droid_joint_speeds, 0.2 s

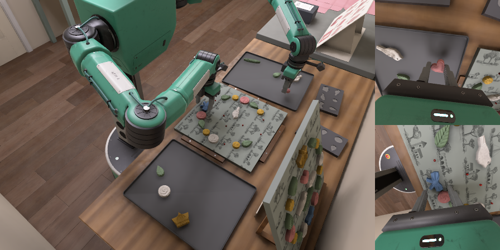R joints 88 22 -99 121 -96 83 -165, 411 -14 51, 0 -1 -100, 100 -9 0, 53. L joints 97 43 -109 88 95 -75 42, 651 279 48, 0 -1 -100, -3 -100 1, 34. Torso joints 613. Base. Camera 779 -651 810, -37 52 -77, 82 58 0

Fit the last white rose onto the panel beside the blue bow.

[0.04, 0.66, 0.05, 0.24, 0.01, -0.01, 0.57, 0.52, 0.08, -0.23, 0.01, 0.14, 0.04, -0.07, -0.09, 0.99, 0.002, 0.000, 0.000, 0.00]
